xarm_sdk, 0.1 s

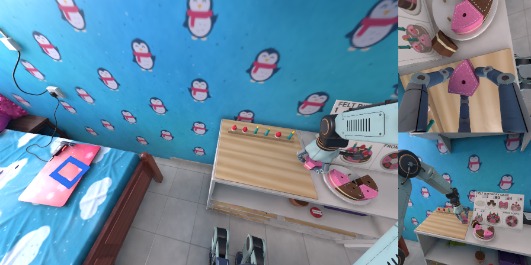R 428 -197 91, 10 -30 -95, -68 68 -28, 45, tips 0 -31 146, 27 15 147, -27 15 147. Base. Camera 58 227 615, 63 14 -77, 21 -98 0
arm.set_servo_cartesian([427.8, -197.0, 91.5, -163.4, -7.8, -137.5])
arm.set_gripper_position(272)
arm.move_thumb(0.0, -30.8, 146.2)
arm.move_index(26.7, 15.1, 146.6)
arm.move_middle(-26.6, 15.0, 146.7)
base.move(0.0, 0.0, 0.0)

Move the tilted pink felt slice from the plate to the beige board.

arm.set_servo_cartesian([424.2, -164.7, 70.7, -160.1, -9.2, -134.4])
arm.set_gripper_position(182)
arm.move_thumb(0.0, -28.0, 145.4)
arm.move_index(22.8, 12.7, 145.5)
arm.move_middle(-22.6, 12.8, 145.6)
base.move(0.0, 0.2, 0.0)
